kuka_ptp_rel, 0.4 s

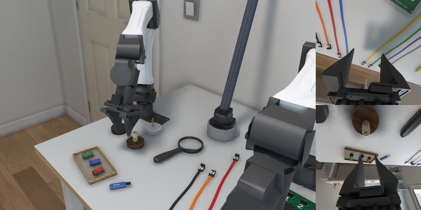R joints 30 -17 129 44 99 14, 286 -187 81, 42 7 -90, -23 97 -4, 33. L joints 0 27 74 80 89 4, 401 291 111, -2 -2 -100, -6 100 -2, 75. Camera 836 387 586, -69 -55 -46, -62 78 0

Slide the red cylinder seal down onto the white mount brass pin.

R: PTP_REL {A1 -0.09, A2 6.51, A3 1.92, A4 -17.53, A5 12.01, A6 10.23}
R: GRIP(32.9)
